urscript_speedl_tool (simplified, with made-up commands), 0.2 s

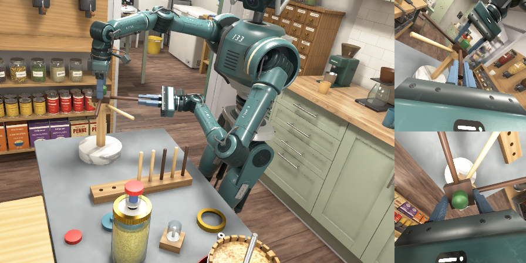R -273 454 1077, 1 100 0, 12 0 -99, 59. L -133 473 1099, -99 1 -15, -14 -50 85, 11. Base. Camera 1518, 7 46 89, 99 -16 0

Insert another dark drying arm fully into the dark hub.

right: speedl(in_tool([0.000, 0.000, 0.000, 0.00, 0.00, 0.00]), a=5)
right: rq_move(141)
left: speedl(in_tool([0.000, 0.000, 0.002, 0.00, 0.00, 0.00]), a=5)
left: rq_move(255)
set_base([0.000, 0.000, 0.00])
